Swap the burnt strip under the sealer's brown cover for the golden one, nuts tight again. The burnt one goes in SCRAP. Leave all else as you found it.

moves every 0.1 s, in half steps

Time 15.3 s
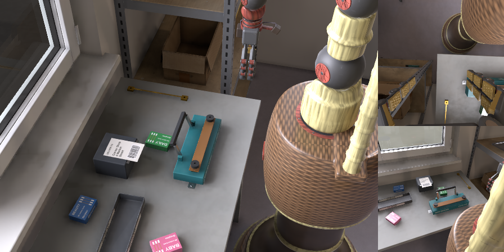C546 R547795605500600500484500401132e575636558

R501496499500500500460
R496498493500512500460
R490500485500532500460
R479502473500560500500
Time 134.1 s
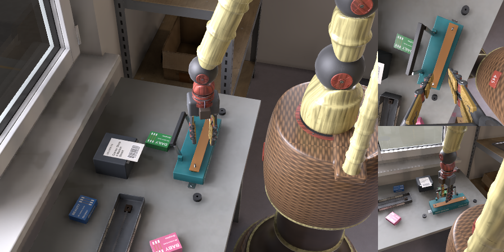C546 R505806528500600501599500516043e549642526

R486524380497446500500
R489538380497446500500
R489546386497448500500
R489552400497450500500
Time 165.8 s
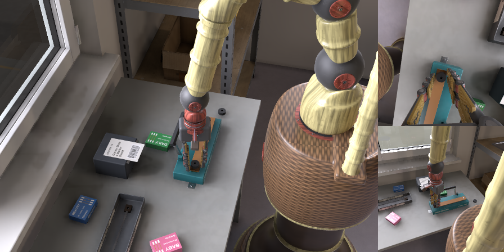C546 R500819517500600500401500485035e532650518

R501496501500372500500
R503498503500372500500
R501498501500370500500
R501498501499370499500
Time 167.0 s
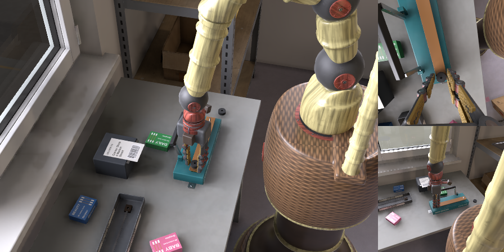C546 R499819517500600500595500468035e532650518

R503496500500372500500
R503498500500372500500
R501498501500370500500
R501496501499370501500
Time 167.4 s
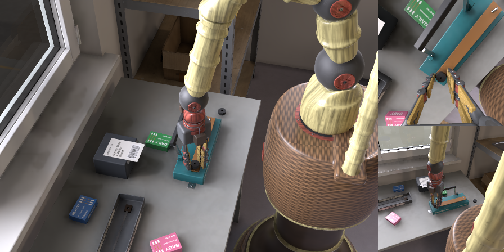C546 R499819517500600500585500553035e532651518

R501496501499376501500
R503496500500400500500
R503498500500428500500
R501496501500460500500
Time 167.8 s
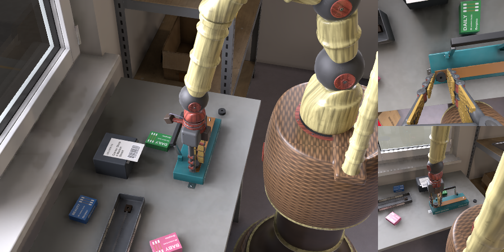C546 R499819517500600500530500596035e533650518

hold
hold
hold
R503498500500504500478
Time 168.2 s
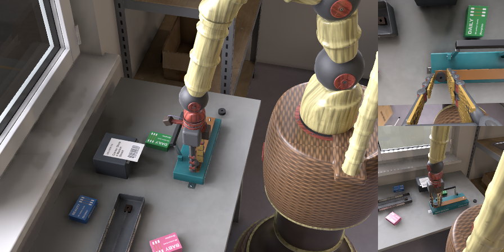C546 R499819517500600500523500597035e533650518

R503498500500508500500
R501498501500526500500
R501496501499548501500
R501496501500580500500
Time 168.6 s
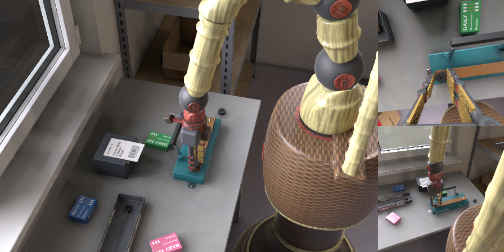C546 R499819517500600500539500592032e533650518

R503496503500604500500
R500498503500616500500
R500498503500618500500
R500498503500620500500
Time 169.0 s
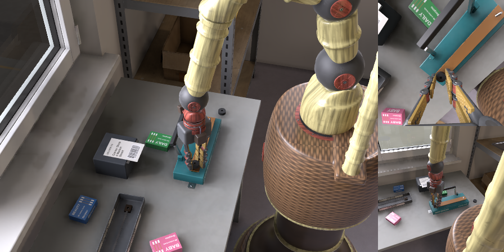C546 R499819517500600500592500540026e532650518

R500498503500620500500
R500498503501620499500
R500496503501620499500
R501496504501620499500
